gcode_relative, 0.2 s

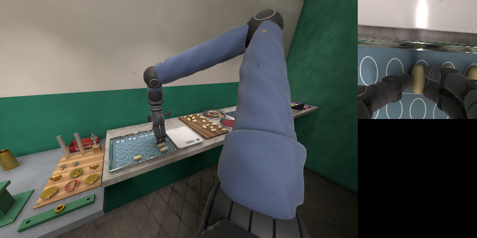R 538 -516 32, 0 0 -100, -88 48 0, 16, tips 0 -19 177, 15 19 178, -15 19 178. Base. Head -56 22. Camera 105 -83 407, 51 -77 -38, -83 -56 0

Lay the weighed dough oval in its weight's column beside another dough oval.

G91 G1 X0.0 Y0.0 Z0.0 A0.0 B0.0 C0.0 S19.4
M100 (thumb) 0.0 -1.3 -0.6
M100 (index) 0.0 1.1 0.1
M100 (middle) 0.0 2.0 0.0
